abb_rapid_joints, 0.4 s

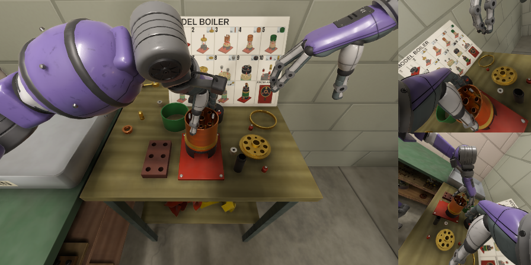R joints 117 64 -61 103 115 -84 -32, 472 -216 223, 0 0 -100, 26 96 0, 96, tips 15 -12 123, 21 106 124, 4 106 125, -13 107 122. L joints 109 29 -69 118 56 -89 57, 490 -8 133, -2 1 -100, -91 42 2, 79, tips 15 4 125, 24 -90 126, 6 -91 126, -10 -43 56. Torso joints 353. Base. Head 0 48. Camera 187 0 411, 67 0 -74, 0 -100 0
T_ROB_R: MoveAbsJ [117.0,64.3,-61.0,103.0,114.5,-83.6,-32.3], vmax, fine, tool0;
T_ROB_R: g_MoveTo 96.0;
T_ROB_R: Set_thumb [14.9,-12.0,123.1];
T_ROB_R: Set_index [21.1,105.6,124.2];
T_ROB_R: Set_middle [3.9,106.3,125.3];
T_ROB_R: Set_ring [-12.5,106.7,121.6];
T_ROB_L: MoveAbsJ [109.0,29.0,-69.2,118.2,56.1,-89.1,57.0], vmax, fine, tool0;
T_ROB_L: g_MoveTo 79.3;
T_ROB_L: Set_thumb [14.7,4.0,125.3];
T_ROB_L: Set_index [23.8,-90.2,125.8];
T_ROB_L: Set_middle [6.1,-90.5,125.5];
T_ROB_L: Set_ring [-9.9,-43.3,55.6];
Set_torso [353.2];
Set_base [0.0,0.0,0.0];
Set_head [-0.1,48.0];

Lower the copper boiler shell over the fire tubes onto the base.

T_ROB_L: MoveAbsJ [108.1,29.2,-69.9,118.4,54.6,-88.6,57.0], vmax, fine, tool0;
T_ROB_L: g_MoveTo 64.2;
T_ROB_L: Set_thumb [14.6,-22.0,127.3];
T_ROB_L: Set_index [22.2,-75.5,125.7];
T_ROB_L: Set_middle [6.1,-75.1,123.4];
T_ROB_L: Set_ring [-9.9,-43.4,55.6];
